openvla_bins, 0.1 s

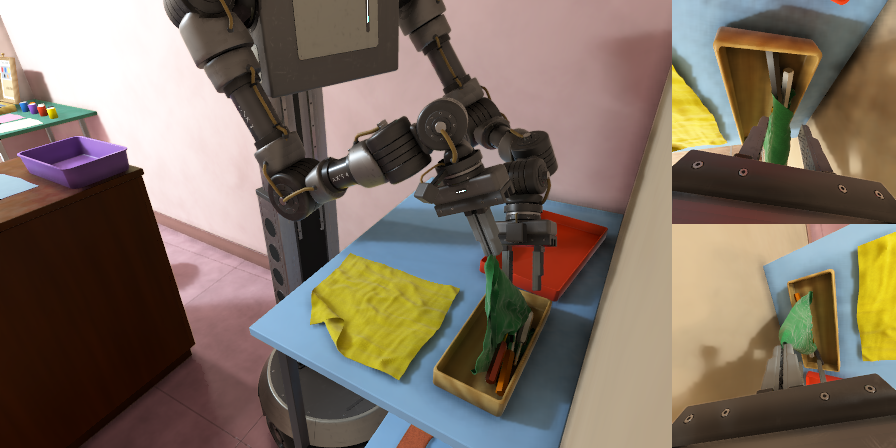R 246 36 657, 42 89 18, -67 17 72, 2. L 360 115 807, -6 99 -10, 73 -3 -68, 42. Base. Camera 623, -7 -87 -49

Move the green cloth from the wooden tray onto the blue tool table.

128 128 128 128 128 128 6 128 129 128 129 128 129 98 128 128 128
